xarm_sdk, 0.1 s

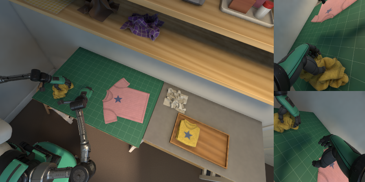R 601 -236 139, 12 6 -99, 90 41 14, 70, tips 15 4 124, 21 89 125, 4 89 125, -12 89 122, -27 89 109. L 629 -2 41, 0 -1 -100, -71 70 0, 50, tips 15 -15 124, 21 -80 126, 4 -80 125, -12 -79 122, -28 -81 109. Base. Camera 325 -625 1007, 48 9 -87, 39 -91 12
right.set_servo_cartesian([600.6, -236.5, 138.6, 172.2, -0.3, 114.4])
right.set_gripper_position(617)
right.move_thumb(14.5, 4.1, 124.1)
right.move_index(21.2, 88.8, 125.3)
right.move_middle(4.1, 88.8, 125.0)
right.move_ring(-12.4, 89.5, 121.7)
right.move_little(-26.8, 89.3, 109.1)
left.set_servo_cartesian([628.9, -2.2, 40.6, -179.8, -0.3, -134.5])
left.set_gripper_position(441)
left.move_thumb(15.3, -15.3, 124.5)
left.move_index(21.1, -79.9, 125.6)
left.move_middle(3.9, -80.4, 125.4)
left.move_ring(-12.3, -79.2, 121.8)
left.move_little(-27.6, -80.8, 109.3)
base.move(0.0, 0.0, 0.0)

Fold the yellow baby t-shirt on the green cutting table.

right.set_servo_cartesian([600.7, -236.3, 138.7, 172.2, -0.3, 114.3])
right.set_gripper_position(620)
right.move_thumb(14.6, 3.9, 124.0)
right.move_index(21.2, 89.0, 125.3)
right.move_middle(4.2, 89.0, 125.1)
right.move_ring(-12.4, 89.4, 121.7)
right.move_little(-27.3, 91.5, 108.3)
left.set_servo_cartesian([627.8, -1.4, 38.8, -179.7, -0.4, -134.5])
left.set_gripper_position(106)
left.move_thumb(17.9, -47.3, 115.9)
left.move_index(20.1, -62.6, 122.5)
left.move_middle(3.9, -70.3, 123.4)
left.move_ring(-12.3, -73.9, 121.8)
left.move_little(-27.6, -76.0, 109.3)
base.move(-0.1, 0.0, 0.0)
